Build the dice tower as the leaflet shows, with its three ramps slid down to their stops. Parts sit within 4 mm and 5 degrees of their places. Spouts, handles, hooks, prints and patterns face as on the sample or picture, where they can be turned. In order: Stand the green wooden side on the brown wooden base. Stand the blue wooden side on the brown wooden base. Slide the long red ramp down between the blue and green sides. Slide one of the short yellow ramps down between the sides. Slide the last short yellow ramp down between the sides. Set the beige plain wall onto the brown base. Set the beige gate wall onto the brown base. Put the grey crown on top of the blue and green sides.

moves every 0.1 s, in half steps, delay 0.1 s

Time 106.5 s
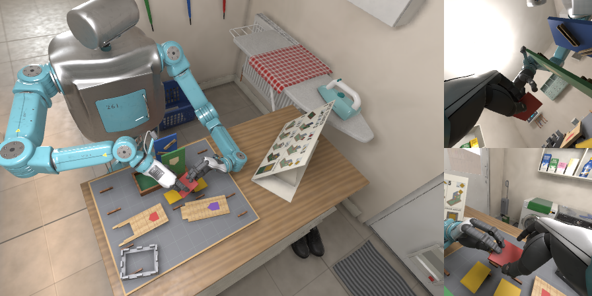C552 R482692358547584526562489422042t515508625i515586626m506543574e372658351 L492698366428527437529595508003t513463625i521445626m504446625e503707456

R446484499522516505500 L547502566501504493500t502491497i499504499
R436490501528520507500e450488492 L554502578500504491500i499505499m500501500
R435492502529524506500 L556500582500506491500t503493498i500506498m499505499
R441492501528524509500 L550498583503506492500
R451490503528524509500 L536500581505508491500
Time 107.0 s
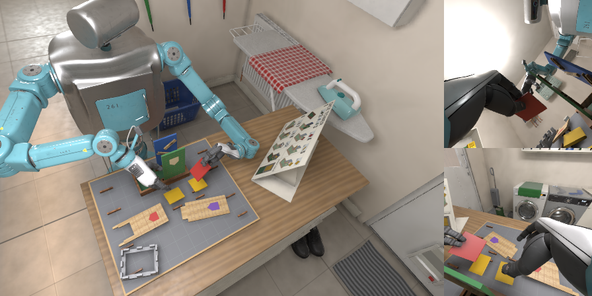C552 R467688358549579535547510412042t515508625i515586626m506543574e361656349 L505698385427533440536593507001t514460624i521445626m505443626e510705468

R463486506528524509500 L504498573511508490500
R472482506528526507500 L471496566515510491500e511498576
R478482506526524508500 L444498555518510492500t500501500i500501499m499503498e506498574
R483484506523522507500 L434500544519510493500t500501501i500502499m499505497e501498564
R489490505518516505500 L442504527515508495500m499506497
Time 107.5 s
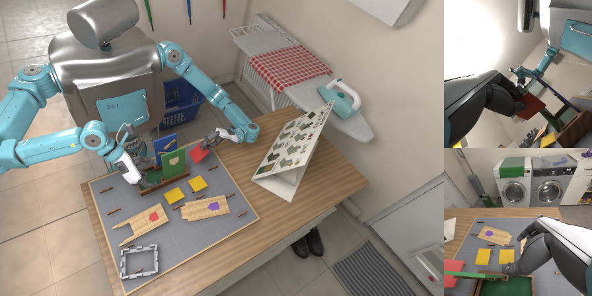C552 R458683360553573543525535410042t515508625i515586626m506543574e356654348 L500698403426546450545588515002t514462624i521445625m504445626e514704487

R493494503511510504500 L458508513510504498500t501498500i500503499m500506497
L475508503t501494499i500504499m501504498
R500498500 L488506497t501491498m502501500
R500498500500500500500
R500500500 L499500498
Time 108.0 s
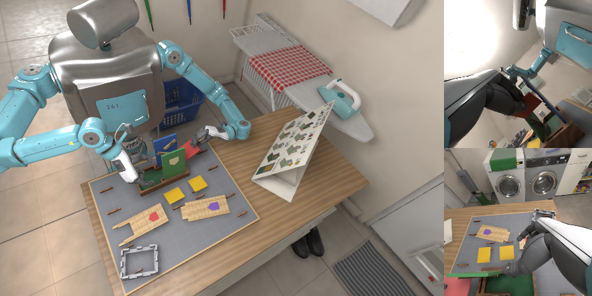C552 R457682361554571544518542411042t515508625i515586626m506543574e356652348 L491700406426550455547586519001t515463625i522446625m504448624e513704493

L500500500t499497498i499500500m499497501
Lt499496497m498496502
Lt499497497m497496501
Lt500495497i499502499
Lt501495498i500504499m499502499
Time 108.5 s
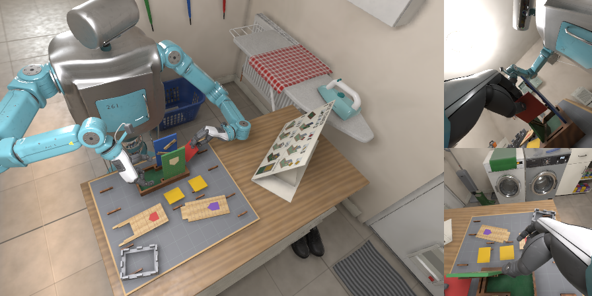C552 R457682361554571544518542411042t515508625i515586626m506543574e356652348 L491700406426550455547586519003t514461623i521444626m503442626e513705493

Lt501494499i500505498m501505498
hold
hold
L500500500501500502500t500499501i501501500m502503499
L500500500501500506500t500498501m502504499
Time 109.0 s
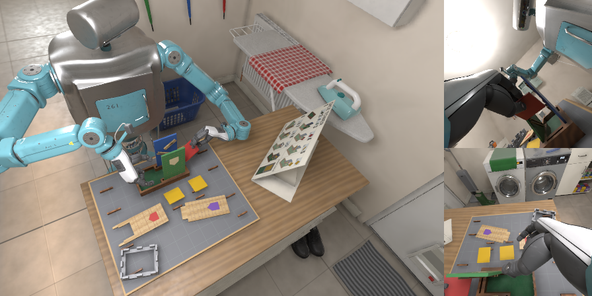C552 R457682361554571544518542411042t515508625i515586626m506543574e356652348 L491700406426550455547586519002t514461624i521445625m503444626e513705493

L501502502501498511500t501497501m502505498
L501502502500496513500t501495500m502505498
L501502502501496515500t501493498i499503499m501504498
L501502502500496518500t500492497i498504499
L503502501500496520500
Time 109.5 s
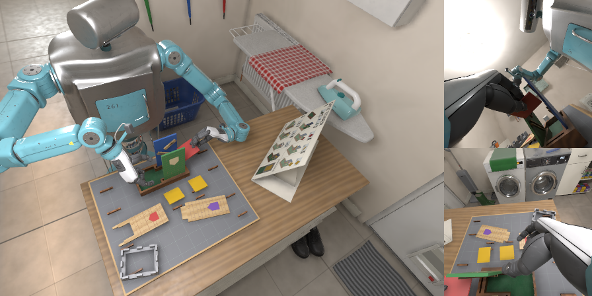C552 R457682361554571544518542411042t515508625i515586626m506543574e356652348 L491700406422542454536591521001t515462626i522445626m506447625e511707493

L500504500500496518500
L497504499500498513500e478520495
L495504498500498509500
L491506495
L491508495501500502500t499498499i501501499m498498500
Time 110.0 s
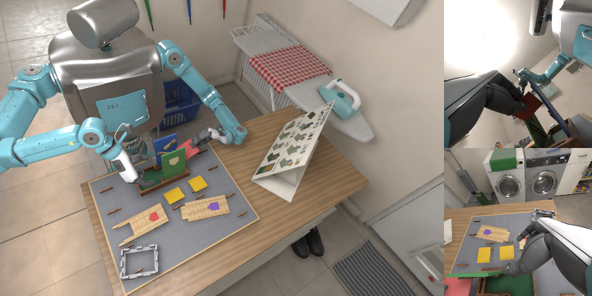C552 R457682361554571544518542411042t515508625i515586626m506543574e356652348 L491701406419531451524595521001t515462625i520445626m506447625e506711493

L494506496t499497498i502500500m498497501
L496504497t499496497i503499500m498497501
Lt500495496i502500499m498499500
L499500498t500494497m498501499
Li499503498m499504498
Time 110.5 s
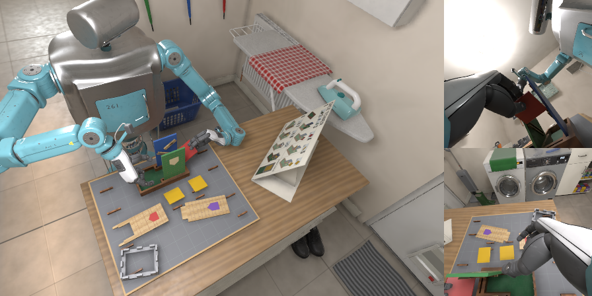C552 R457682361554571544518542411042t515508625i515586626m506543574e356652348 L490702405418531452523595522003t514460623i523443626m503443626e505712493

L500500500
hold
hold
hold
L500500500499500498500
L500500500496502497500
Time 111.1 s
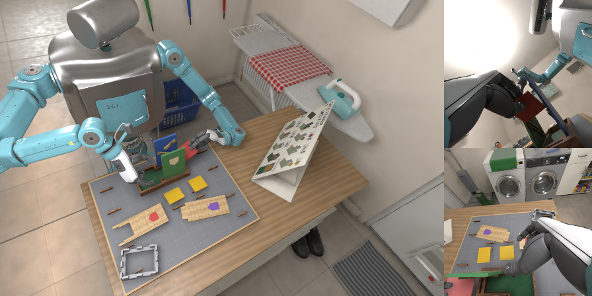C552 R457682361554571544518542411042t515508625i515586626m506543574e356652348 L489702405418531452523595522002t514460623i522444625m502444625e505712493

L500500500496504495500
L499502498496506495500
L499502498496506495500
L499502498494504496500
L497504499496502497500
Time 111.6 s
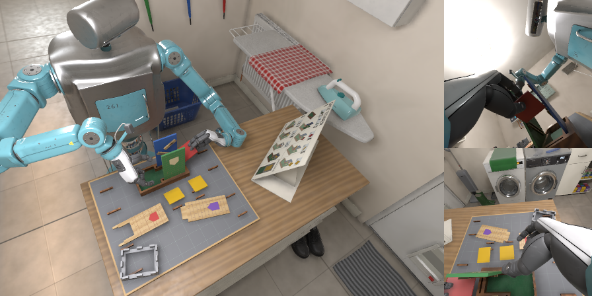C552 R457682361554571544518542411042t515508625i515586626m506543574e356652348 L489702405418532453528595517002t514460623i522444625m502444625e506712490

L496504497
L494504496
L493506494
L491506495
L494506496
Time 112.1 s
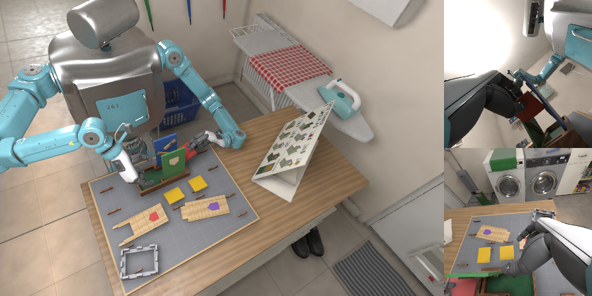C552 R457682361554571544518542411042t515508625i515586626m506543574e356652348 L488703404418533454529594515002t514460623i522444625m502444625e505712489

L495504498
L497502499
hold
hold
L500500500
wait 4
L497502499499500498500
L496504497
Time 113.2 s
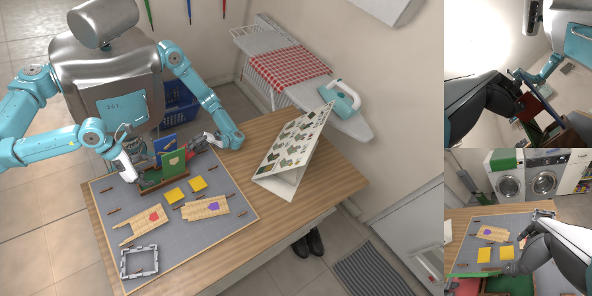C552 R457682361554571544518542411042t515508625i515586626m506543574e356652348 L487704403418533454529594515002t514460623i522444625m502444625e504713489

L490506493
L487510491499498498500
L481514489
L479516488
L476518487
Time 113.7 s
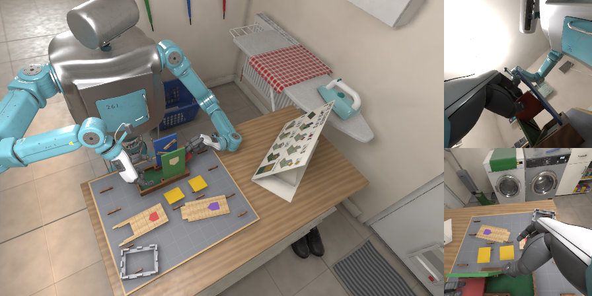C552 R457682361554571544518542411042t515508625i515586626m506543574e356652348 L484707401419534453530594515002t514460623i522444625m502444625e503714488

L476520487
L478518486
L481516487
L484514490
L488512493
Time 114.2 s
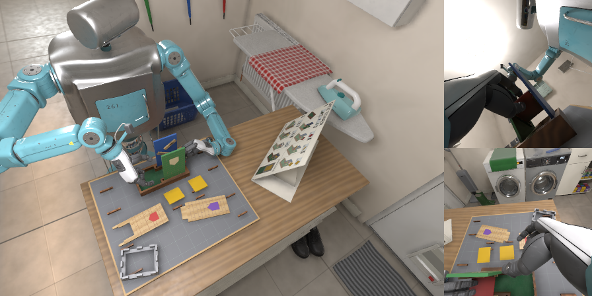C552 R457682361554571544518542411042t515508625i515586626m506543574e356652348 L478711398418534453530594515002t514460623i522444625m502444625e499716485

L491508495
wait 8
Lt500500501i499501500m501501500
Lt500501500i500501500m500501500
Li500499500m500499500
L503498501t500501500i501498500m499498500
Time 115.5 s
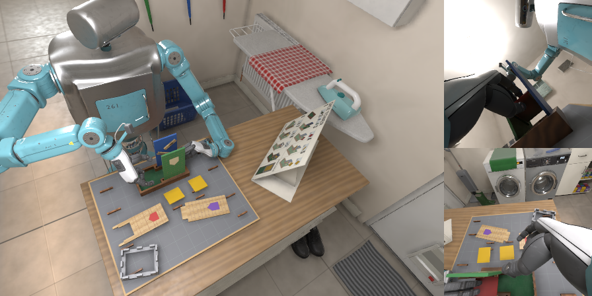C552 R457682361554571544518542411042t515508625i515586626m506543574e356652348 L476713397419534453530594515003t514462623i522443625m502444626e498717485

L510494507t500502500i500497500m500497500
L519488511t500503500i500497500m500497500
L526482514501502497500t501509501i500493500m500491500
L532478516501506493500i499493500m501492500
L532480516500512487500t501507501m502494500
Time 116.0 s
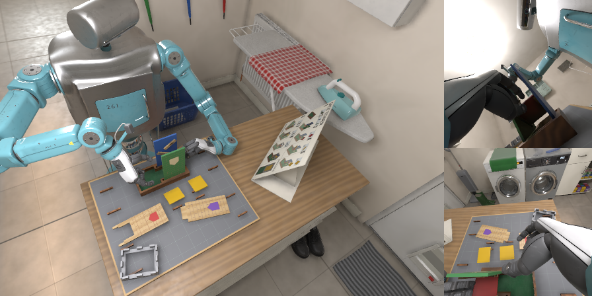C552 R457682361554571544518542411042t515508625i515586626m506543574e356652348 L481710399419535454532594515015t514467624i522438625m502437626e500716486

L530482512500518480500
L527484510502522475500
L524486509500524471500
L526488508500524471500
L524488504502526471500
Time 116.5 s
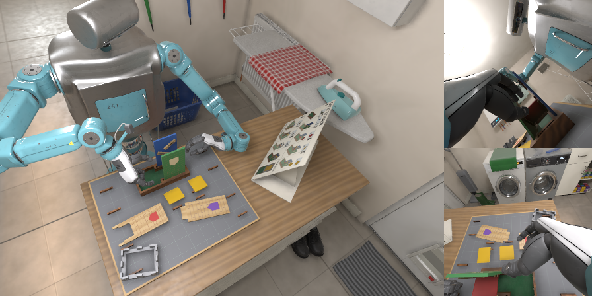C552 R457682361554571544518542411042t515508625i515586626m506543574e356652348 L488706403421552468553585507023t515472624i521434625m504433626e510708480

L522490496502526471500
L519494489500524471500
L517496483500524471500e523452445
L515498480500526471500e526444446
L515498480500524471500e521444450
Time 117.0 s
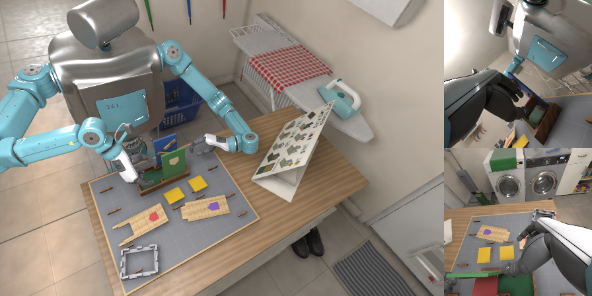C552 R457682361554571544518541411042t515508625i515586626m506543574e356652348 L494705401432572486573568493024t515472624i521434625m504433626e517697467

L514500482501520473500e514450458
L509498487500514482500e508462470
L507500492501510488500e505474478
hold
hold
